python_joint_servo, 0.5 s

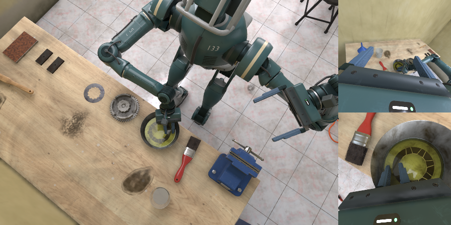R joints 81 16 -93 109 -129 68 59, 438 80 20, 42 37 -83, 65 -76 0, 22. L joints 56 79 20 115 -68 87 16, 321 338 469, 80 -53 -29, -53 -84 6, 110. Torso joints 364. Camera 621 208 1130, -22 -16 -96, -58 81 0
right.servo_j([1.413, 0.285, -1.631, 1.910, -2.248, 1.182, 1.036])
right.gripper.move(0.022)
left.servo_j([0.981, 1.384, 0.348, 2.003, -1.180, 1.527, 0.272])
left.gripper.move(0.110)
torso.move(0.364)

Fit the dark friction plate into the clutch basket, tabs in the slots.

right.gripper.move(0.037)
